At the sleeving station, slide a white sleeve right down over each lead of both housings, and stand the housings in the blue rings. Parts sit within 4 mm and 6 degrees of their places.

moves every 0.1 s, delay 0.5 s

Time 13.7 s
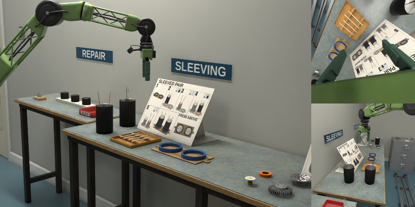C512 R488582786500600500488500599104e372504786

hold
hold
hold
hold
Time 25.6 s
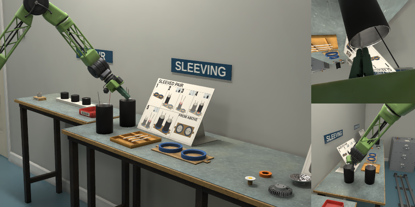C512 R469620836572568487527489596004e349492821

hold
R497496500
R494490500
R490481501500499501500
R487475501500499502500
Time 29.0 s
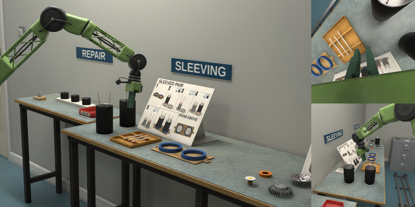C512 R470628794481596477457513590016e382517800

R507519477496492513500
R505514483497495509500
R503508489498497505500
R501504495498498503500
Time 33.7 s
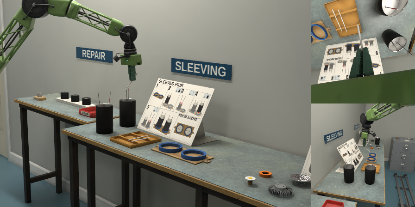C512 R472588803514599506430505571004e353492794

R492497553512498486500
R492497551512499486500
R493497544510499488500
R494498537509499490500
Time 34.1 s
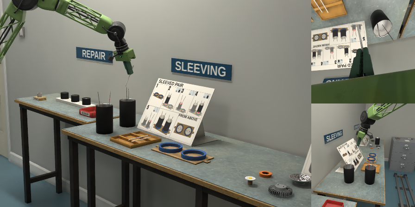C512 R469584825533591524430507571004e341484799

R496501530507499492500
R496503522505499494500
R497505514504499496500
R499506506
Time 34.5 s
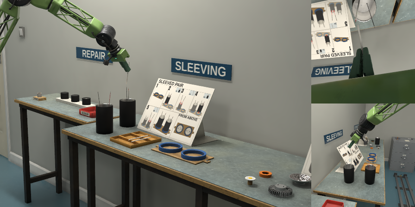C512 R466582846550578538430510571004e333480804

R500505502
R500503500
R500502500
hold
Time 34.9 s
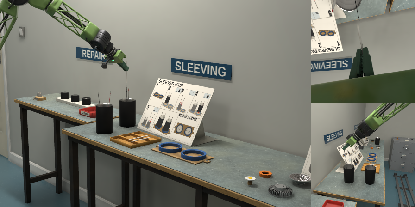C512 R464583856557569545431510571004e332480807

R500501500
hold
hold
hold
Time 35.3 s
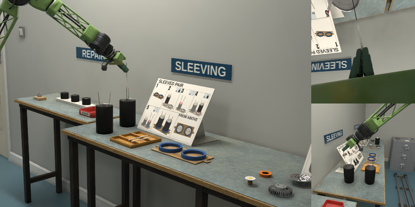C512 R464585857557569546430510571004e333480807

R500501499
R500503499
R499504499
R499504499
R500505499
R500507499
R500507499
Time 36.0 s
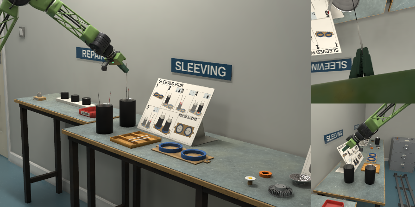C512 R464585856557569546430510571004e333480807

R500505499
R501504500
R500502500
hold
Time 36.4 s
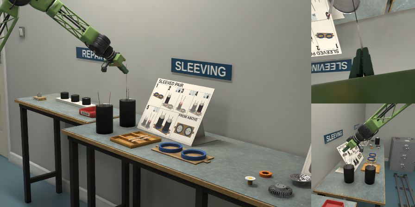C512 R464588856557569546430510571004e334481807

R500500500
hold
R500501500
R500505499
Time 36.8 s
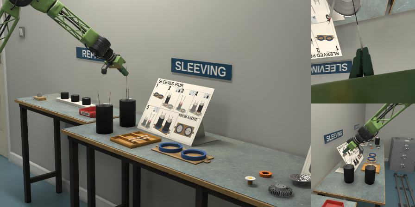C512 R464590856557569546430510571004e335481807

R501511498
R501520498
R500528497
R501534496
R501536495
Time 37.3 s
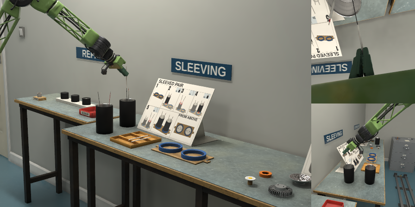C512 R464591856557569546431510571004e335481807

R501536496
R501534496
R501529497
R500521497
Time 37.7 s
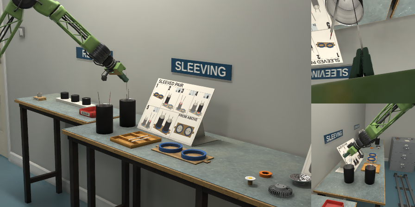C512 R464602854557569546431510571004e341485808

R500513498
R500506499500500500510
R500502500500500500507
hold
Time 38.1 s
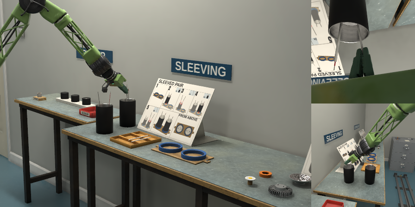C512 R465617853557569546430510571004e350490808

hold
hold
hold
R498496499
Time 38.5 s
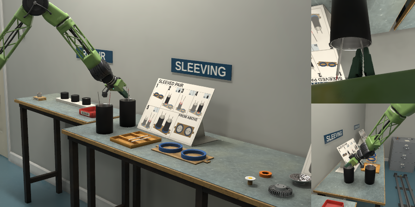C512 R465620852557569546430510571013e352492808

R495491497
R491482494499500500500
R489476492498500501500
R489475492498500503500
R492478493497500505500
R493480493496500505500
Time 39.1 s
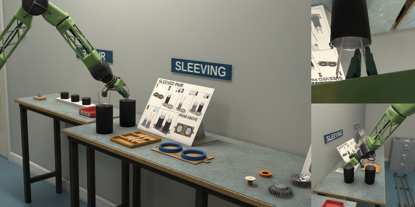C512 R464618851557569546431510571013e350491808

R494481493496501504503
R497486491496501505500
R500490489495500506500
R501491487495501506500
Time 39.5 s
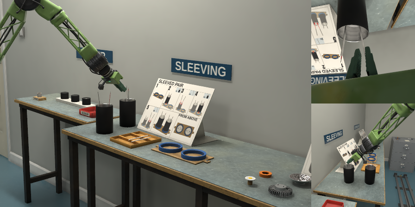C512 R460608848554572543430510571013e341485806

R501491487495501506500
R503493482494501507500
R508497472492501509500
R512500464491501511500
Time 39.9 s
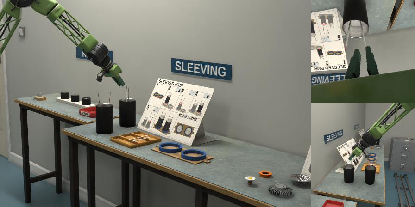C512 R458602844548579538430509571016e337482804

R516502457490501513500
R518502451488502514500
R519502449488502514500
R518503450488501515500
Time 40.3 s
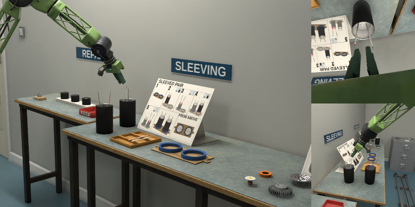C512 R460598835540587529430508571016e338482802

R518506452488501515500
R517512455488502514500
R514521460488502514500
R512530465487501515500
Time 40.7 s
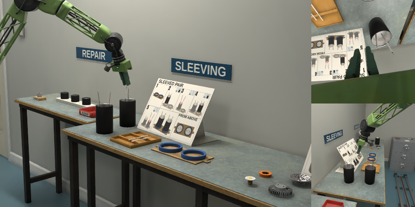C512 R467599815522597514430506572016e349489798

R510539470487501515500
R508543474488501515500
R508545475488501515500
R508546475488501514500
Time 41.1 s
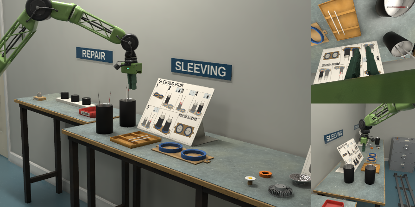C512 R474604795500600496431503573016e366501794

R508546475488501514500
R507544475489501514500
R507541478490501513500
R505534481490501511500
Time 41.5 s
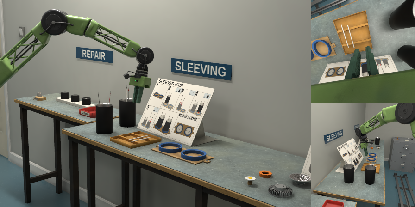C512 R478621782478595478432502573016e384520793

R504524487493500508500
R503515491496500505500
R501506495
R500503499499500501500
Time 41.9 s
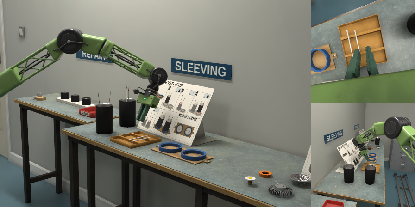C512 R482640771459584464434500575016e401542792

hold
hold
R499505499
R498510498
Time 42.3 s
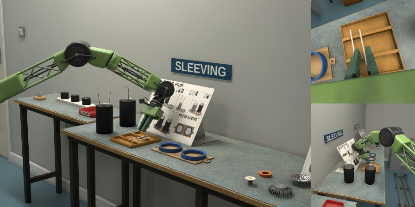C512 R483647767452577458434500575016e407553792

R497516497
R497518497
R498514498
R499508499
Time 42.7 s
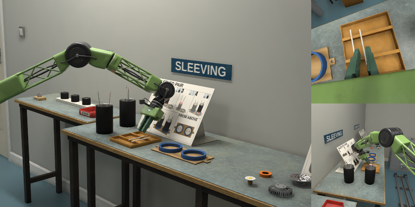C512 R483648767452577458434500575016e407553792

R499503500
hold
R500500500
R500500500500500500484
